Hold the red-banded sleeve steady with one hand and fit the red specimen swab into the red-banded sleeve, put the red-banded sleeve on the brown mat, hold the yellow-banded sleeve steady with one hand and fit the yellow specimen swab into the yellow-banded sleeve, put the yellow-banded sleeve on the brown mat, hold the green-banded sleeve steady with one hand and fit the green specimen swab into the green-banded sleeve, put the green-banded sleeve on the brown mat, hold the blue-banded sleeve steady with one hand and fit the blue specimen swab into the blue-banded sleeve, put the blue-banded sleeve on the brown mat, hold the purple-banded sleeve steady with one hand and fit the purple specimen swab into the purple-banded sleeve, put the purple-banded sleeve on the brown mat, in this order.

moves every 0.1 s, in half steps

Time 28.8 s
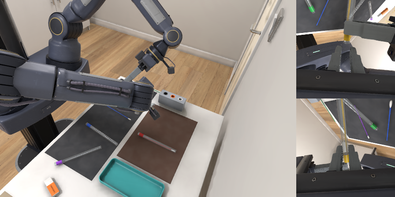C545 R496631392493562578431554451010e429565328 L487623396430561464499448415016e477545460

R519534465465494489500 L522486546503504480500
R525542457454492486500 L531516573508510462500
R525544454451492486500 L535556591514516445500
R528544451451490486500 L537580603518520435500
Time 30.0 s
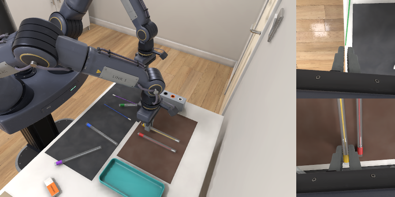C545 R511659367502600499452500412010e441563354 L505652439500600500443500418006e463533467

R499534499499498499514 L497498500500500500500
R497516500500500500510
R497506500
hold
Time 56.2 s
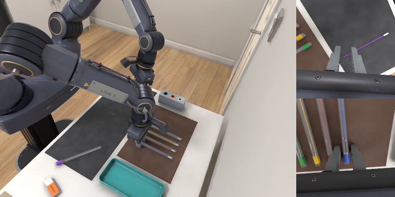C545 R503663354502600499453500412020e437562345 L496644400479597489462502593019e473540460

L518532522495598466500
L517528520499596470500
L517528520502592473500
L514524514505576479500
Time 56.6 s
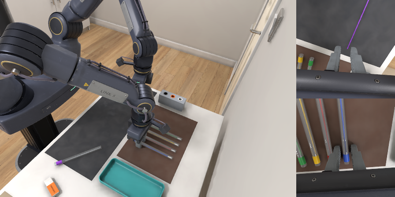C545 R503663354502600499452500412020e437562345 L500650404495600497529504596019e475542460

L510518510505558485500
L503508506503534492500
hold
hold
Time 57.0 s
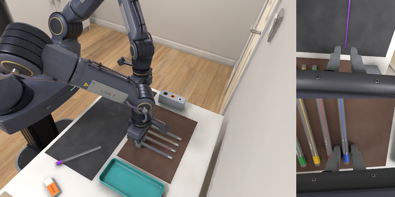C545 R503663354502600499452500412020e437562345 L501652405500600500549500587019e476543460

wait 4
R499498499
hold
hold
hold
R494472500500500500505
R485448495500496500500
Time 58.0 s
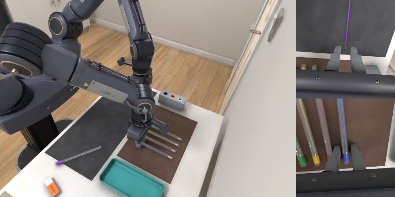C545 R503662353501600499452500412020e436561345 L501652405500600500548500587019e476543460

R454444486500480500500
R417458474499462501500
R395478465500454503500
R385490463501452501500
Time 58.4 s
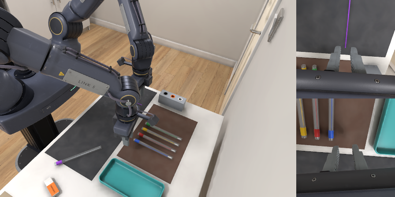C545 R488653349501600499473499404025e424549339 L501652405500600500548500587019e476543460

R385498463501452501500
R385496463499452501500
R386496465499452501500
R388496466501454501500
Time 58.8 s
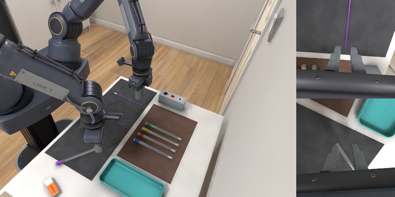C545 R465652341501600499508499400025e407541331 L501652405500600500548500587019e476543460

R390498466501454501500
R393498467500456503500
R409498474500462503500
R424498479499470501500
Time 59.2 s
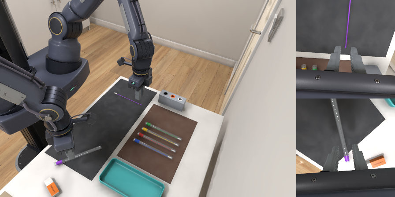C545 R443652335500600500538500407025e391536327 L500652405500600500548500587019e476543460

R455498488500482500500
hold
hold
hold
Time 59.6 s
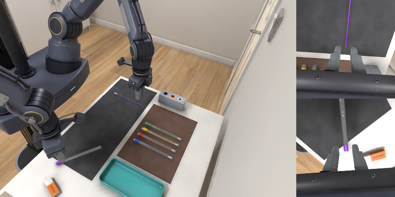C545 R438652333500600500545500411025e386534327 L501652405500600500548500587019e476543460

hold
hold
R499516501 L499518501
R499534501e524520482 L500536500
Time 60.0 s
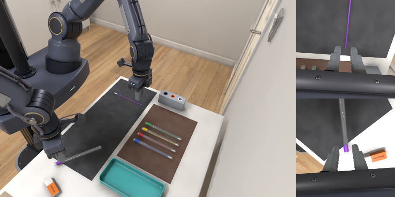C545 R438654333500600500545500411025e387535327 L500654405500600500549500587019e476543459

R500542503 L500544500
R499540501 L500542500e515518478
R499532501 L499534501
R499522501 L499522501
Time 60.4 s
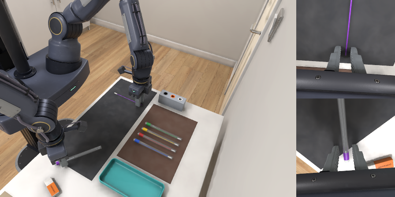C545 R438662333500600500545500411025e393539324 L501663405500600500548500587019e479547455

R500510503 L499510501
hold
L499500501
R499498499500500500474 L499500501500500500481
hold
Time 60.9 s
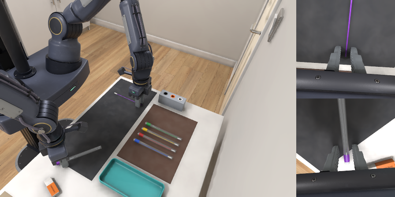C545 R438663334500600500545500411025e394540323 L501663405500600500548500587019e480548455

hold
hold
hold
hold
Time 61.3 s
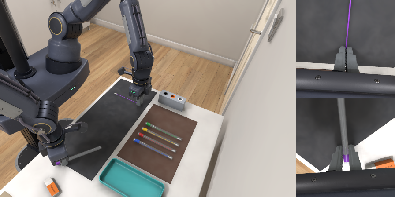C545 R438663334500600500545500411011e394540323 L501663405500600500548500588001e480548455

hold
hold
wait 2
R499482501 L499478501
R501462504500502500500 L497456500500496500500
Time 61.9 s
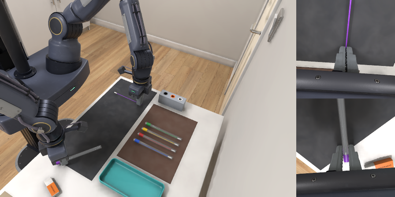C545 R438661333500600500545500411010e393539324 L501661405500600500548500588001e480547455

R511448512510514502500 L492444497498480504500
R526444522521528505500 L483444494496460510500
R549446539534544509500 L473444490495438515500
R565450554542554515500 L465444486495424521500
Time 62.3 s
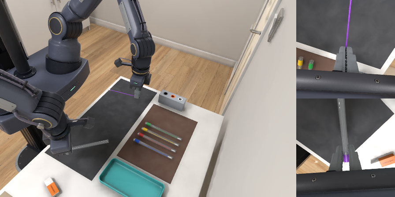C545 R446650339498598518522518404010e389538324 L497649403492600496516505599001e475542459

R576456560548560521500 L459446484498416527500
R581456561548562527500 L457446481501414527500
R583456564547562532500 L452446479506412530500
R583454564546558536500 L451448481508414531500
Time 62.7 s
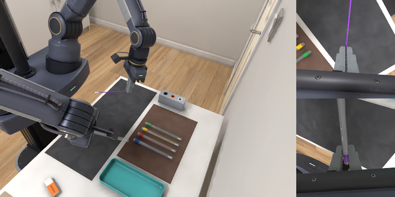C545 R463641352494586551475548416010e399546320 L488638399478597489456500590001e469537461

R581456561544552541500 L451448481511416534500
R578454558544548543500 L451446481515416536500
R565462548537538539500 L452448482518418536500
R552470537529530533500 L451448481519420537500
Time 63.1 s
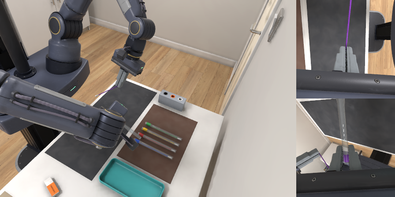C545 R478632362491565575437555445010e412556319 L478628395463591481415476547001e464533462

R529482525517516520500 L451446481522420540500
R508494509507506507500 L454446481526424542500
R499498501 L452446482530426543500
L451446481533426546500
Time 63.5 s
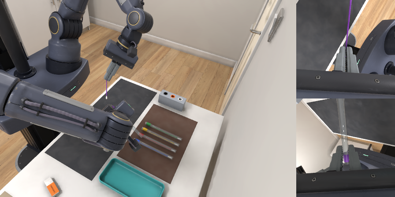C545 R481631364491560579431554452010e416559319 L468617391450583474416447492001e459530463

L452446479534428545500
L452446479537430548500
L451448481539434549500
L450452479541436552500
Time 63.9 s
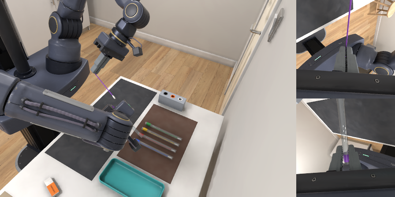C545 R481631364491560579431554451010e416559319 L459606387439572467454434441001e455528463

L450466473543442550500
L453482471540450545500
L461506474529464533500
L475520480518480519500
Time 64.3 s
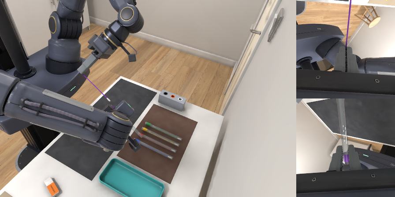C545 R481631364491560579431554451010e416559319 L450604381431562463494445417001e454527460

L486518488508490509500
hold
hold
hold
hold
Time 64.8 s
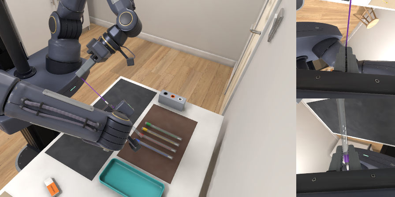C545 R481631364491560579431554451010e416559319 L449606380430562463498447416001e455528459

hold
hold
L499500501
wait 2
L500494494503498503500
L502492490504496504500
L504496490
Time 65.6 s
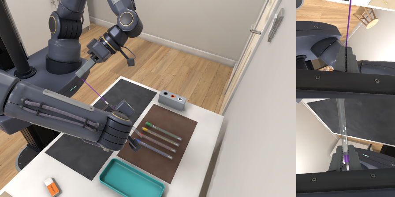C545 R481631364491560579431554451010e416559319 L449605379430561463500448415001e456528458

L509504495
L513510493
L516514493
L521518491e515512475
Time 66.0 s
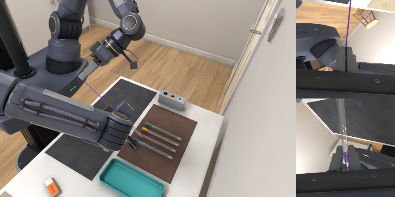C545 R481631364491560579431554451010e416559319 L452607377430561463500448415001e458530455

L527524488
L534530484501500499500
L541534480
L546538478
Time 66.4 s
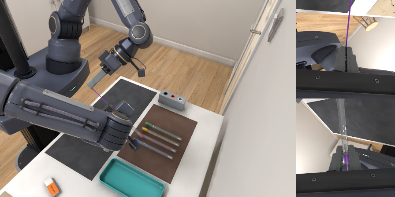C545 R481631364491560579431554451010e416559319 L459613373430561463500449414001e463534449

L546540478
L543536481
L537532481
L530524485
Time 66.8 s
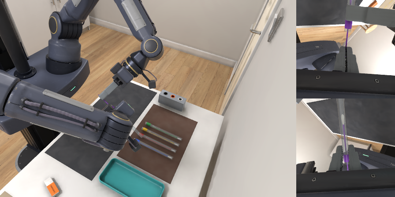C545 R481631364491560579431554451010e416559319 L469621369430561464500449414001e470541442

L521518491500500500515
L510508496
L503502500
hold
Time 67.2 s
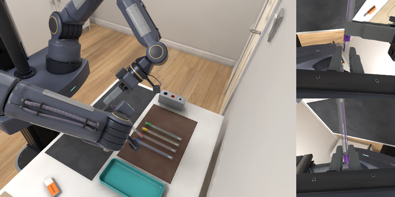C545 R481631364491560579431554451010e416559319 L472623367430561464500449414016e472544440

hold
hold
R510516485480498494500 L507486513502500490500
R522534468463494488500 L515476527505504479515
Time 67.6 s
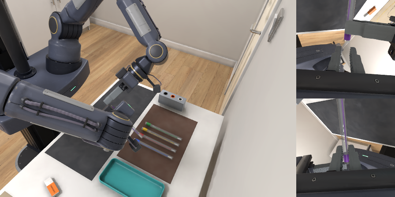C545 R481631364491561579431553451010e416559320 L472623367430562464500449414016e471543441

R526542461455492485500 L526478544512510458500
R528544457452492485500 L534492556521516435540
R529544453448490486500 L544500569529522420540
R529542453449490488500 L548504576533524416540
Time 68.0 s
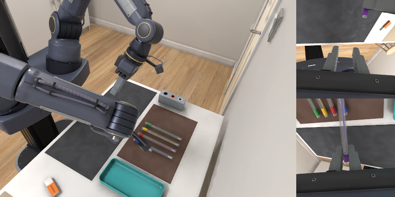C545 R487641354495586551441538429010e420555326 L479620379459589479472466410035e459532445

R529544453449490488500 L548504570533522424540
R528544454449490488500 L537502553527518441540
R526546458449488490500 L521500530516512465540
R522548462451488492500e532502545 L508500511507506485532
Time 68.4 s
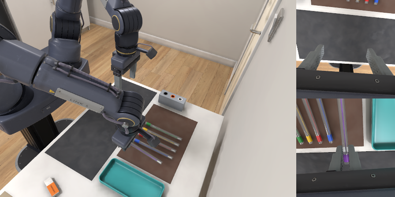C545 R493649345499598522448518417010e426554335 L487621389497600498453497412085e447526447

R515550475463492494500
R507552485479496495500
R502544493490498498500
R499532499497500500515
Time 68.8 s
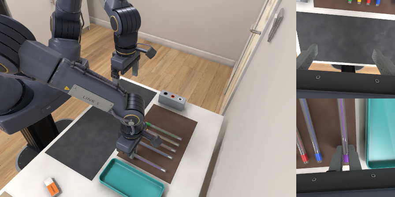C545 R496661340502600499452500412010e431556340 L488621390500600500452500412110e447526446

R497516503500500500510
hold
hold
hold
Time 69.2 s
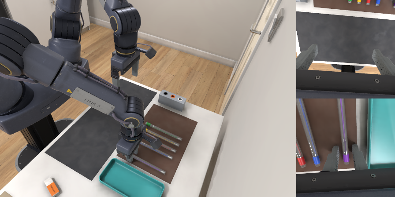C545 R496663340502600499452500412021e432558340 L488621390500600500452500412110e447526446

hold
L499498501
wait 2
R497474500
R496444498500500500514
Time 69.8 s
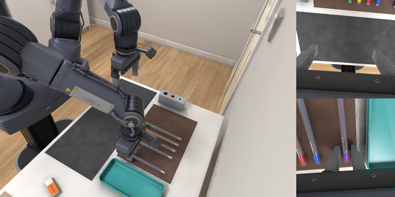C545 R496660340502600499452500412020e431557340 L488621390500600500452500412110e447526447

R487414493
R476400487501500501540
R467394479501500501540
R464402477501500501540
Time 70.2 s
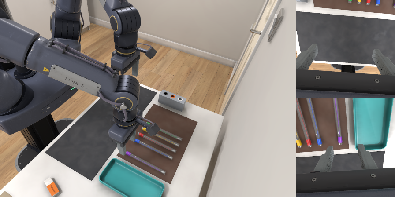C545 R491640336501600500453500412055e422546340 L488621390500600500452500412110e447526447

R467416479500500503540
R473434484500500503540
R483458491501500501533
hold
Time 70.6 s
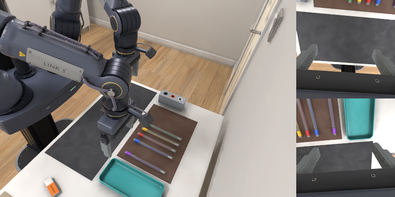C545 R486628334500600500453501412109e413540339 L488621390500600500452500412110e447526446

hold
hold
hold
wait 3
R500498503
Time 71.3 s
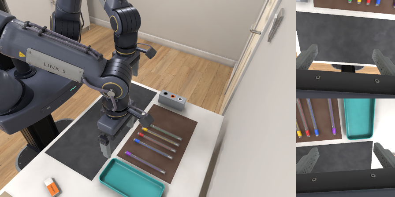C545 R486628334500600500453500412109e413540339 L488621390500600500452500412110e447526446

hold
hold
hold
hold
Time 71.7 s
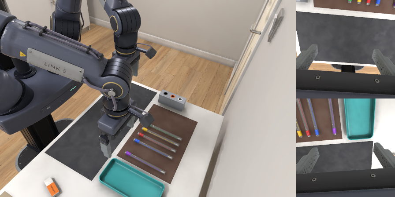C545 R486628334500600500453500412109e414540339 L488621390500600500452500412110e447526446

hold
hold
hold
hold
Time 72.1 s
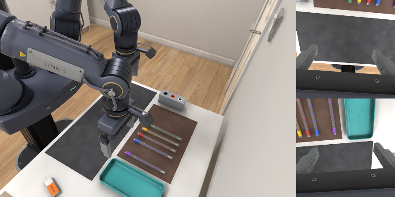C545 R486628334500600500453500412109e414540339 L488621390500600500452500412110e447526446

done
